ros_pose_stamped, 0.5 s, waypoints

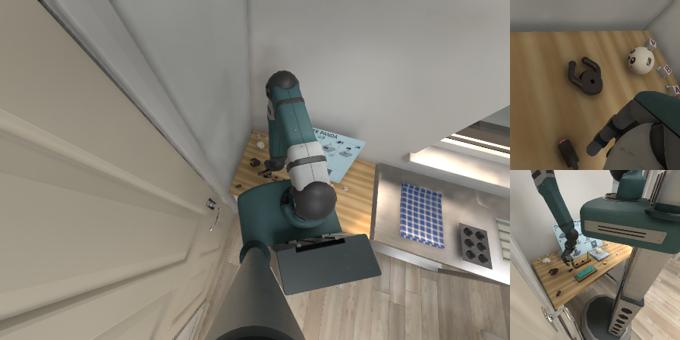R 327 20 54, -35 0 -94, 94 1 -35, 13, tips 15 27 124, 15 66 126, 7 44 74. Base. Camera -5 163 1027, 36 -6 -93, -17 -98 0
pose: {position: {x: 0.3271, y: 0.0205, z: 0.0537}, orientation: {x: -0.691, y: -0.700, z: 0.128, w: 0.127}}
gripper: {position: 0.0127}
thumb: {thumb_x: 0.0154, thumb_y: 0.0273, thumb_z: 0.1242}
index: {index_x: 0.0151, index_y: 0.0661, index_z: 0.1256}
middle: {middle_x: 0.0066, middle_y: 0.0439, middle_z: 0.0744}
base: {forward: 0.0000, left: 0.0000, turn_left: 0.000}

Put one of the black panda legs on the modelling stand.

pose: {position: {x: 0.3282, y: 0.0279, z: 0.0576}, orientation: {x: -0.353, y: -0.870, z: 0.310, w: 0.150}}
gripper: {position: 0.0132}
thumb: {thumb_x: 0.0149, thumb_y: 0.0265, thumb_z: 0.1239}
index: {index_x: 0.0148, index_y: 0.0668, index_z: 0.1253}
middle: {middle_x: 0.0065, middle_y: 0.0440, middle_z: 0.0745}
base: {forward: 0.0000, left: 0.0000, turn_left: 0.001}
